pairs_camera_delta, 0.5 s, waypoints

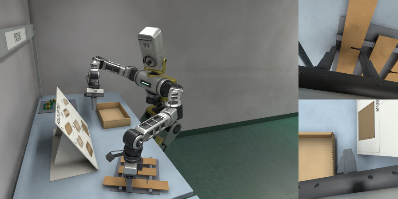R -342 55 1142, 3 100 -8, -78 -3 -62, 0. L -79 338 751, -10 93 36, 2 -36 93, 58. Base. Camera 615, 9 -93 -36

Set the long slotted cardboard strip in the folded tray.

R: grip=+1 | L: position x=+0 y=+0 z=+0 rotation rx=+0.1 ry=+0.0 rz=-0.1 grip=-25 | base forward=+0 left=+0 turn_left=+0.0
